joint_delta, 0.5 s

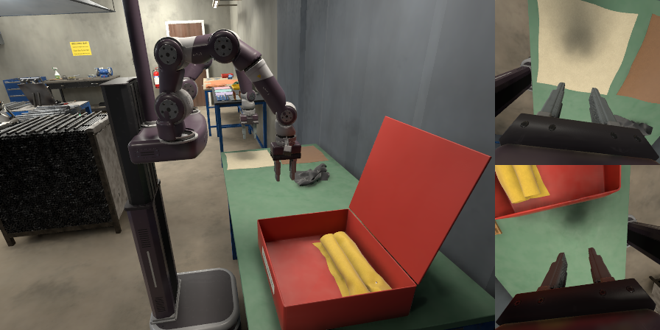R joints 13 7 65 73 1 35 -103, 415 -271 199, -1 1 -100, -100 0 1, 42. L joints 27 38 19 108 0 14 -117, 374 342 160, -1 0 -100, 100 0 -1, 48. Torso joints 884. Base. Camera 187 -1132 631, 10 91 -40, 99 -13 -4

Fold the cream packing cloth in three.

R503501500499501500496500 L497498500502499499505500 B498630502
